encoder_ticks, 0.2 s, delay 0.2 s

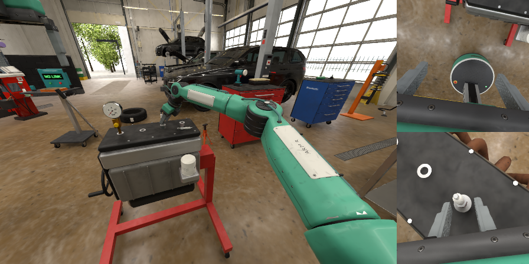R joints 106 17 -99 51 113 -62 -17, 843 -65 48, 37 43 -82, 76 -65 0, 37. L joints 148 16 -135 50 145 -111 21, 614 235 337, 0 0 -100, 0 -100 0, 110. Torso joints 447. Camera 143 -30 336, 84 -28 -47, -32 -95 0
3248,2237,927,2632,3336,1338,1857,37,3733,2232,509,2617,3692,783,2291,110,447

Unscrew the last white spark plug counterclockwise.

3360,2165,727,2728,3165,1371,2561,37,3731,2232,508,2616,3692,784,2289,110,447
